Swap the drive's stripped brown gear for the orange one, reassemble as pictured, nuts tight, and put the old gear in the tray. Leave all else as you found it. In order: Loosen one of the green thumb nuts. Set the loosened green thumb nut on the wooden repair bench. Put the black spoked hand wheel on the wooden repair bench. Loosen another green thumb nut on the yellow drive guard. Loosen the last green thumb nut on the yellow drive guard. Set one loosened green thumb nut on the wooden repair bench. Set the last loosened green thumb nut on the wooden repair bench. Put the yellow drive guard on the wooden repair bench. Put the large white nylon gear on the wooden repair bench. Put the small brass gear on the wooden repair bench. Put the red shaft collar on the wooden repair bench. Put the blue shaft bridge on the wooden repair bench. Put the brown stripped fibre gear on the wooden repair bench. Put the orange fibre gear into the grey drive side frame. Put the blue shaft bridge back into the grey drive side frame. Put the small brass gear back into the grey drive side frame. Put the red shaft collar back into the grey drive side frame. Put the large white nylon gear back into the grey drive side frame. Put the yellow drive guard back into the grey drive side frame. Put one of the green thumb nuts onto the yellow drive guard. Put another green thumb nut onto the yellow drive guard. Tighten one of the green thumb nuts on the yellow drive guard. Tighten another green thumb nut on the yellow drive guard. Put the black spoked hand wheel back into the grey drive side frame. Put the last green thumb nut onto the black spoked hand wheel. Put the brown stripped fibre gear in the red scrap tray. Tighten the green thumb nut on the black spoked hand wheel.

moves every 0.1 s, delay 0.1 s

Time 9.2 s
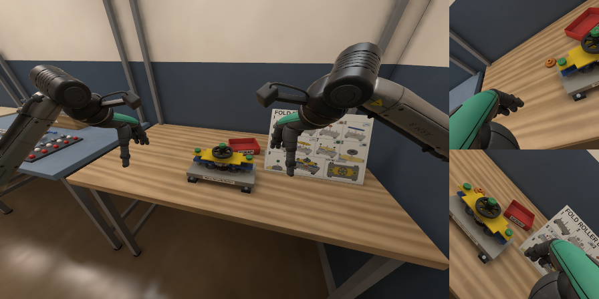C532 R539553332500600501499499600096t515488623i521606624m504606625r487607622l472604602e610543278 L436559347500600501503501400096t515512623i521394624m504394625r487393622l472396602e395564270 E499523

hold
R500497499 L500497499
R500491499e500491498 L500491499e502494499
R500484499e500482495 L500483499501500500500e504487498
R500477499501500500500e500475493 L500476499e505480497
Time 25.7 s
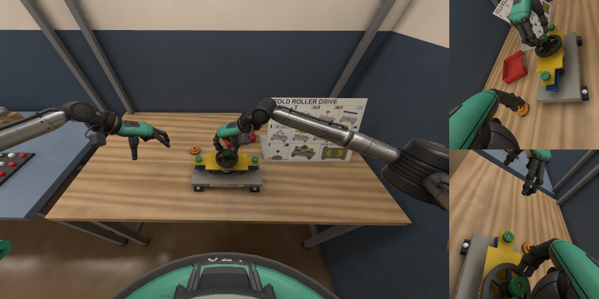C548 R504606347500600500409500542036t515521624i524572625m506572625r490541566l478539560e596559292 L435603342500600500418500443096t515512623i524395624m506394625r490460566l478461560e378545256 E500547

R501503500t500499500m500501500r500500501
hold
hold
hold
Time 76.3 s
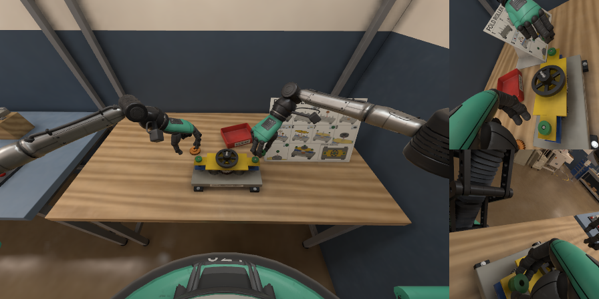C548 R540609346501600500415501447020t516529624i524564625m507564625r490543556l478542551e597545295 L471601345500600499418500443044t515483625i524425626m506423625r490460566l478461560e388554273 E500547

R549523499500531500500e535504467 L548498502t500499500i500503500
R549524500500531500500e530503468 L544498502t501488498i499507499m500507499r500500498l501500498
R548524500500530500500 L540498502t500497500i500501500m500502500r500500501l501500500
R548524499501530500500 L535499502t500501500i500498500m501500500r500500501
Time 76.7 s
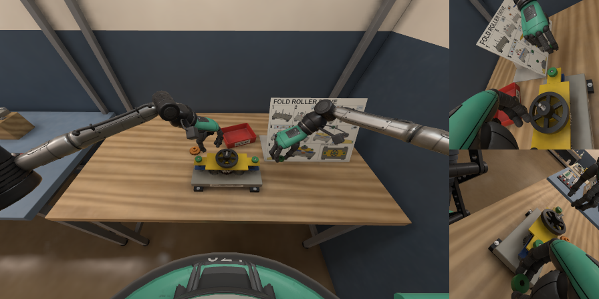C548 R561618347501600499401501489020t515529624i523564625m506564625r490543556l478542551e612546282 L490600346500600499418500443032t516476624i523430625m506428625r490460565l479461559e400557285 E500547

R548523499501530500500 L530500502l500500501
R547523499501530499500 L524501501
R546523500500530499500 L519502500m500499500
R542521499500527500500 L511502501
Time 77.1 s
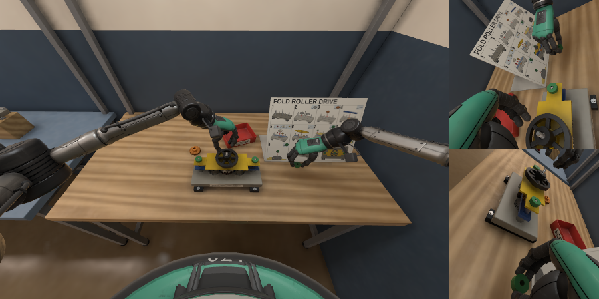C548 R581628346501600499405501532020t515529624i523564625m506564625r490543556l478542551e621547269 L502601347500600500418500443039t515480624i524426625m507427625r490460566l479461560e409560291 E500547

R537520499501525500500e507498486
R528522500501522499500
R519523500501519499500
R509524499500513499500 L499500499
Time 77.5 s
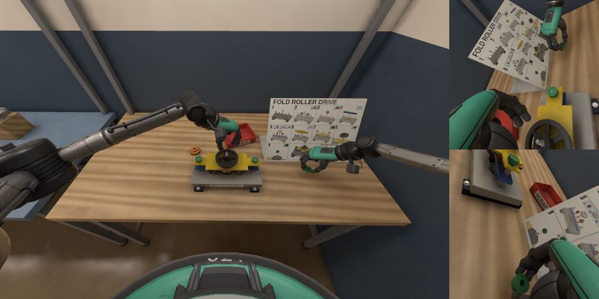C548 R596638347500600499422501563020t515529624i523564625m506564625r490543556l478542551e624547263 L504601347500600500418500443039t515480624i524426625m507426625r490460566l479461560e411560292 E500547

R503521499500508499500
R500517500
R500512500
hold
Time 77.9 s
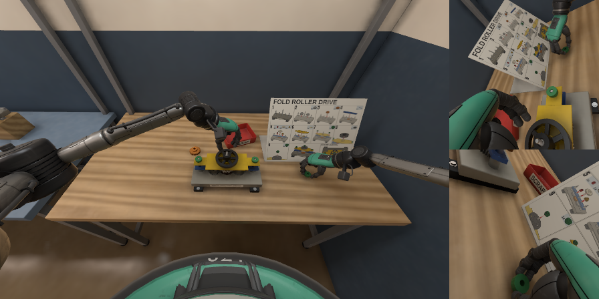C548 R597646346501600499429501571020t515529624i523564625m506564625r490543556l478542551e623550263 L504601347500600500418500443039t515480624i524426625m507426625r490460566l479461560e411560292 E500547

hold
hold
L499511500
R500500500 L499523500
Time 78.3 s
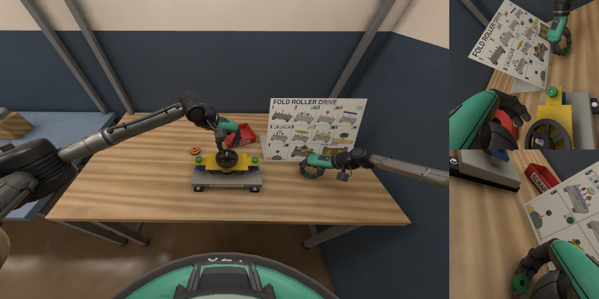C548 R597647347501600499429501571020t515529624i523564625m506564625r490543556l478542551e622551264 L504602347500600500418500443039t515480624i524426625m507426625r490460566l479461560e411560292 E500547

L498526500500499500500
L498521500e499505498
L499515500501500500500
L499511499
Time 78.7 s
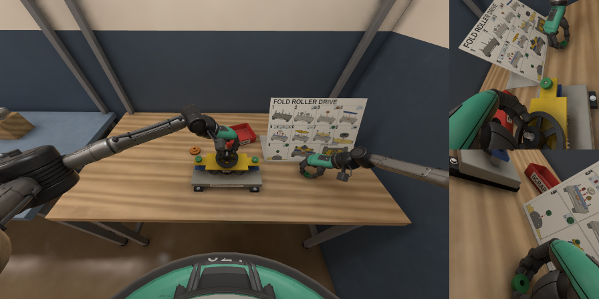C548 R597646347501600499429501571020t515529624i523564625m506564625r490543556l478542551e623551264 L503611347500600500418500442039t515480624i524426625m507426625r490460566l479461560e411563291 E500547

L500505500
hold
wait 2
Lt500495500i500505500m500505500
hold
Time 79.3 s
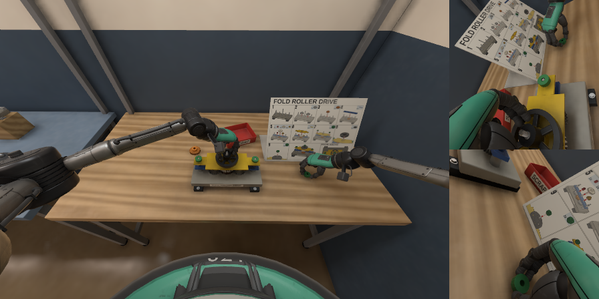C548 R597646346501600499429501571020t515529624i523564625m506564625r490543556l478542551e623551264 L503613347500600500418500442039t515480624i524426625m507426625r490460566l479461560e411564290 E500547

Lt500495500i500505500m500505500
Lt500496500i500505500m500505500
Lt500501500i500505500m500505500
L500500500i500505500m500505500
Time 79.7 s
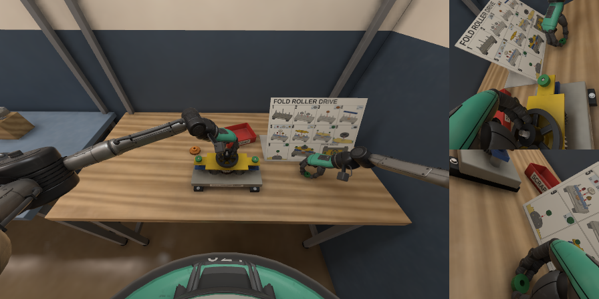C548 R597646346501600499429501571020t515529624i523564625m506564625r490543556l478542551e623551264 L503613347500600500418500442029t515476625i524432626m507432625r490460566l479461560e411564290 E500547

Lt500496499i500502499m500501499
Lt501487498i499503499m500502499r500500498l500500498
Ri498490497 Lt501481496i499505498m499505498r500500497l501500497
Lt501481495i499507498m499507497
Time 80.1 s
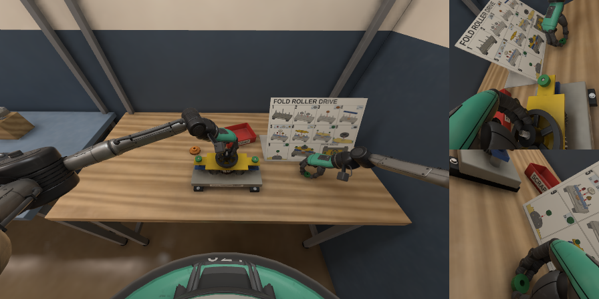C548 R597646346501600499429501571020t515529624i523564625m506564625r490543556l478542551e623551264 L503613347500600500418500442027t515476624i524434625m507434625r490460566l479461559e411564290 E500547

L500499500t501482495i499509498m499509497r500500497l501499497
L500498500i499510497r500500497
L500494500m500508497l500500498
L500489500r500500497l500500498
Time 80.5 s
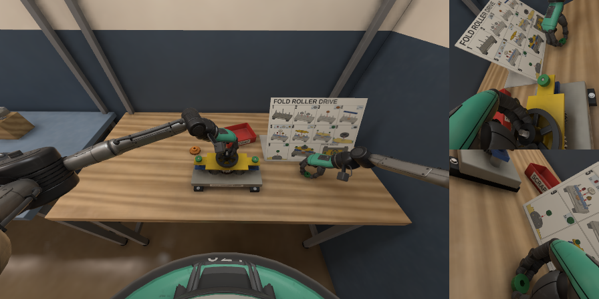C548 R597646346501600499429501571020t515529624i523564625m506564625r490543556l478542551e623551264 L503613347500600500418500442024t515474624i524434625m506435625r490460562l479460556e411564290 E500547

L500483500
L500478500t502483495r500500497l500499498
L500476500
L500476500
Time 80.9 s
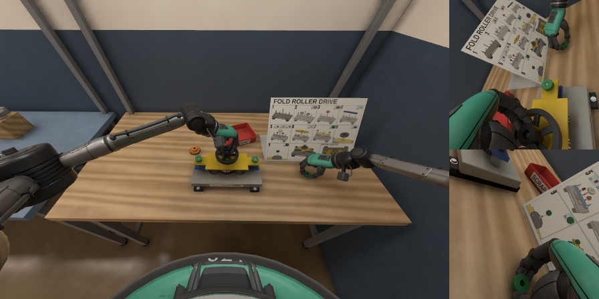C548 R597646346501600499429501571020t515529624i523564625m506564625r490543556l478542551e623551264 L503607347500600501418500442024t515474624i524435625m506435625r491460559l479460554e410562291 E500547

L500481500r499499499l500499498
L500490500
hold
Lt503483495r500499499l500499499
